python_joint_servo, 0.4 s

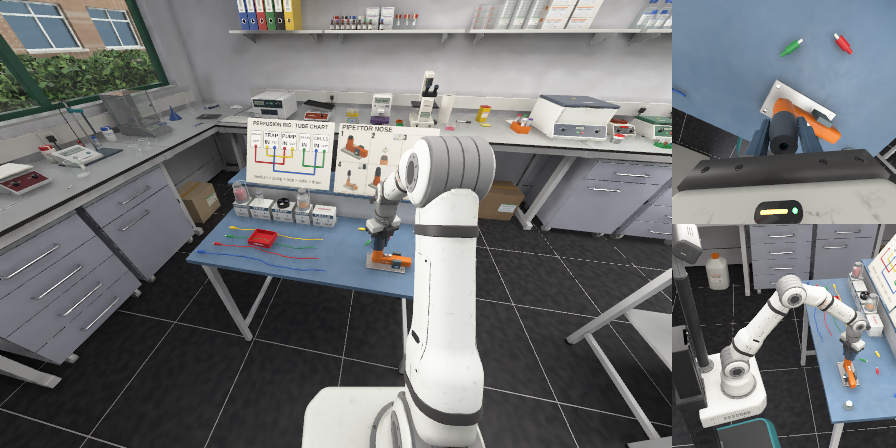R joints 1 31 101 0 48 155, 599 -11 952, 0 0 -100, 41 -91 0, 37. Torso joints 505. Base. Head 0 40. Camera 9 151 1546, 77 0 -64, 0 -100 0
arm.servo_j([0.022, 0.548, 1.763, 0.005, 0.831, 2.697])
arm.gripper.move(0.037)
torso.move(0.505)
base.move(0.000, 0.000, 0.000)
head.move(0.001, 0.696)

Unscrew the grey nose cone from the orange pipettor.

arm.servo_j([0.027, 0.548, 1.761, 0.007, 0.834, 1.853])
arm.gripper.move(0.000)
